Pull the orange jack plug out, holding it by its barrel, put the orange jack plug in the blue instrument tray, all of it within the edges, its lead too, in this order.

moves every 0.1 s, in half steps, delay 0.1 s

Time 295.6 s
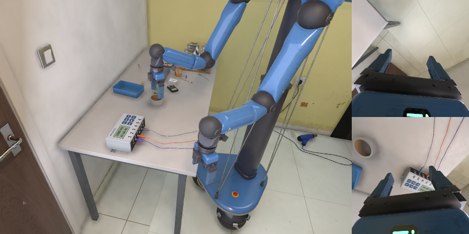C537 R479660519500600500544500410094e546625556 L532674398500600500543500410094e593622449

R497496493499504503460
R493490479500510504460
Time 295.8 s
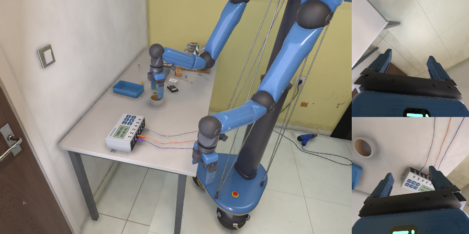C537 R478660520500600500543500410094e546625556 L531674398500600500543500410094e593622449

R490484461499520509460
R485478445497526514500
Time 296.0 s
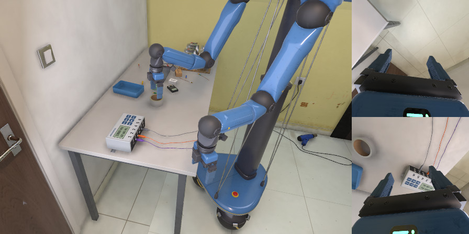C537 R477658517498600500538501408094e545625555 L531674398500600500543500410094e593622449

R480474439499530518500
R480474437499532518460
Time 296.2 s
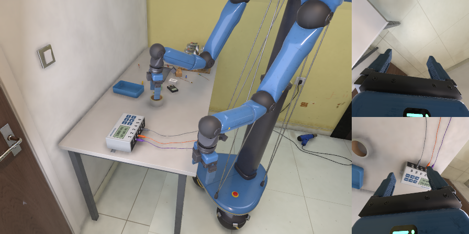C537 R475656510491600500528502404075e544624552 L531674398500600500543500410094e593622449

R480472437496532517460
R480472437496532517467
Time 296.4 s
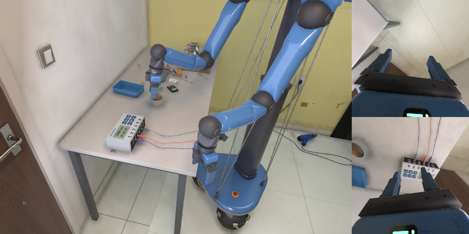C537 R473653503485599501515503401047e543622548 L531674398500600500543500410094e593622449

R480472437498532516500
R480472437498530516500
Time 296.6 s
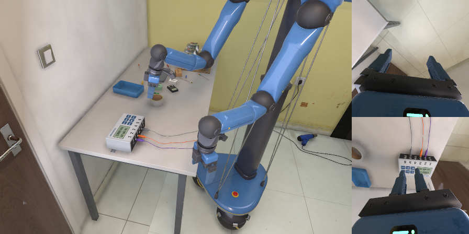C537 R471650496479598502503503400021e542620544 L531674398500600500543500410094e593622449

R481474441499530518500
R484476446498528516500
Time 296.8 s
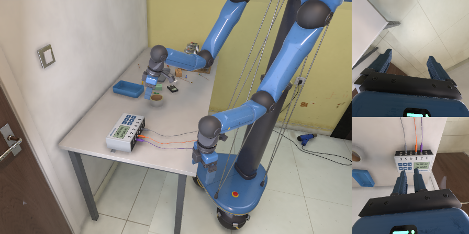C537 R468647489473596505491502400021e540616539 L531674398500600500543500410094e593622449

R489480459497520512500
R493486475499512507500
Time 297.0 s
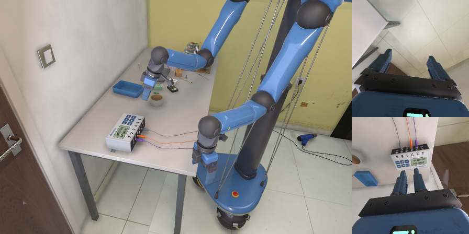C537 R466645483469595507481501402021e539613534 L531674398500600500543500410094e593622449

R495494489500506504500
hold
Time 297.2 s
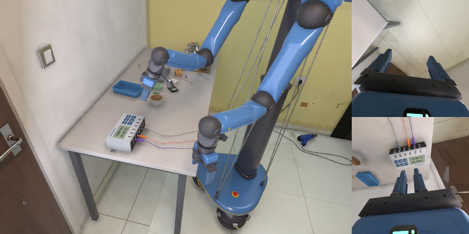C537 R466644481467594508477500403021e539612532 L531674398500600500543500410094e593622449

hold
hold
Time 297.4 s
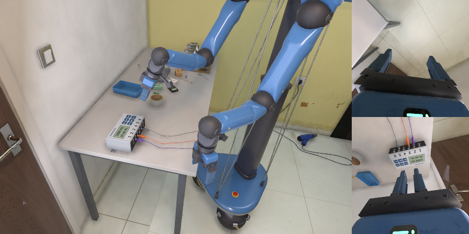C537 R466644481466594508476500403021e538611531 L531674398500600500543500410094e593622449

hold
R502502499 L500502500
R502510499e500510500 L500510500e500510500
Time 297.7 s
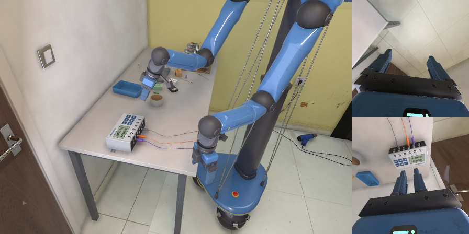C537 R466644481466594508477500403021e539612531 L531674398500600500543500410094e593622449

R500522500e498524501 L500522500e500524500
R501534502e498536501 L500532500e500536500
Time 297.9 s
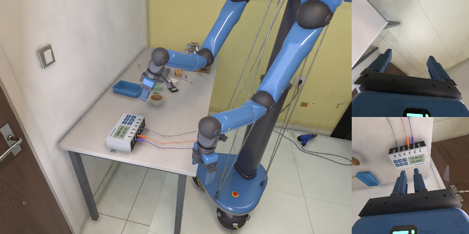C537 R466645481466594508477500403021e539612531 L531675398500600500543500410094e593623449

R500542500e500540500 L500542500e500540500
R500550500e501542502 L500550500e501542502
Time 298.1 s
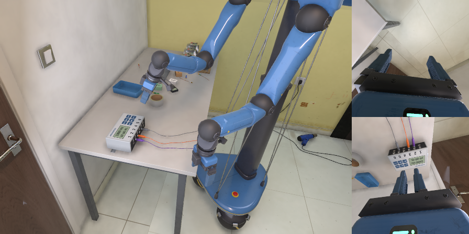C537 R466648481466594508477500403021e539616531 L531679398500600500543500410094e593627449

R500548500e501542502 L500550500e501542502
R500542500e500542500 L500542500e500542500
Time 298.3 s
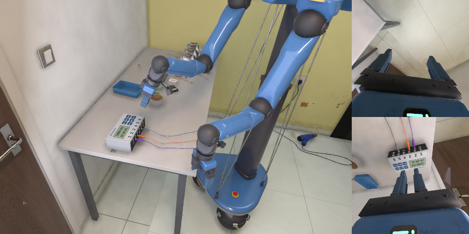C537 R466654481466594508477500403021e539621532 L531685398500600500543500410094e593632449

R500538500e498540501 L501538502e500542500
R501538502e500540500 L501538502e500540500
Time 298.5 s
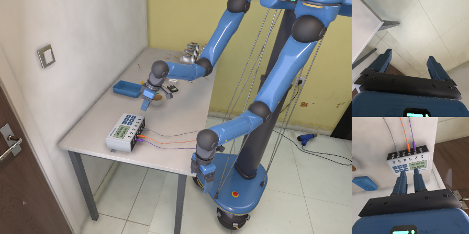C537 R466659481466594508477500403021e539626532 L531690398500600500543500410094e593636449

R501540502e500540500 L500540500e500540500
R500538500e500540500 L500538500e500540500
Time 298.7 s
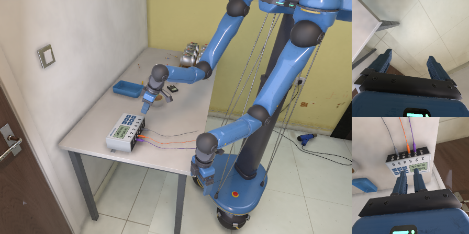C537 R466663481466594508477500403021e539630532 L531694398500600500543500410094e593641449

R500538500e500540500 L500538500e500540500
R500538500e500540500 L502540499e500540500
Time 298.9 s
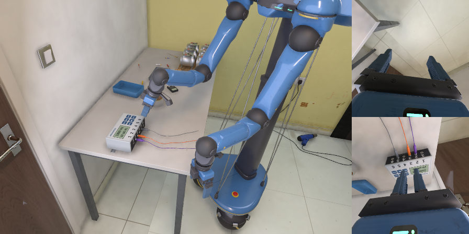C537 R466668481466594508477500403021e539635532 L531698398500600500543500410094e593645449

R500540500e500540500 L502540499e500540500
R500538500e500540500 L500538500e500540500
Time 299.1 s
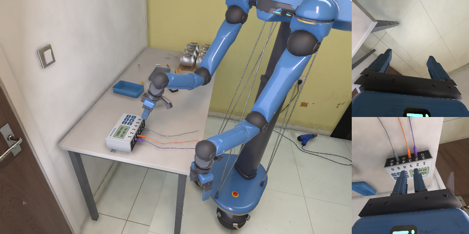C537 R466672481466594508477500403021e539639532 L531703398500600500543500410094e593650449

R500538500e500540500 L500538500e500540500
R500540500e500540500 L500540500e500540500
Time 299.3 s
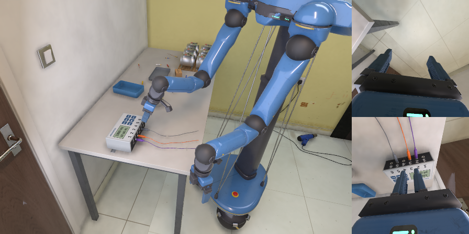C537 R466677481466594508477500403021e539643532 L531707398500600500543500410094e593654449

R500538500e500540500 L500538500e500540500
R501536502e500540500 L501536502e500540500
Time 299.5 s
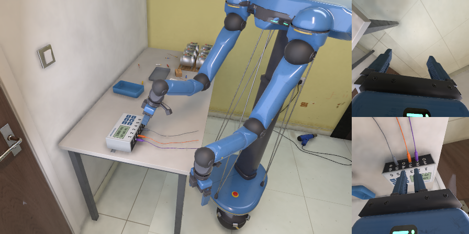C537 R466681481466594508477500403021e539648532 L531712398500600500543500410094e593659449

R501532502e497538499 L500530500e500540500
R502522499e497532499 L500522500e500534500
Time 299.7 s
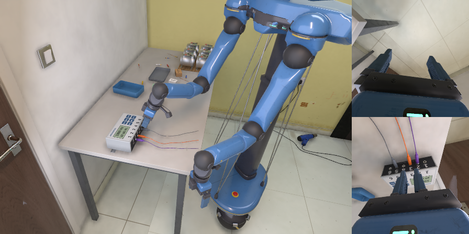C537 R466686481466594508477500403021e539652532 L531716398500600500543500410094e593663449

R502508499
hold
